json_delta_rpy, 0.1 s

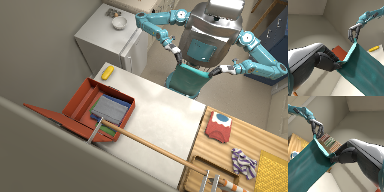R 432 -112 380, 38 55 -74, 42 61 67, 0, tips 20 45 125, 21 59 126, 5 49 125. L 430 112 380, 38 -55 -74, -43 61 -67, 0, tips 16 -40 125, 22 -50 126, 3 -48 124. Base. Camera 1129 -52 1278, -38 -17 -91, -44 90 2

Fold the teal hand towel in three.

{"right": {"position": {"x": 10.5, "y": 0.0, "z": -3.4}, "rotation": {"roll": 0.0, "pitch": 0.0, "yaw": -0.3}}, "left": {"position": {"x": 10.1, "y": 0.4, "z": -3.4}}}
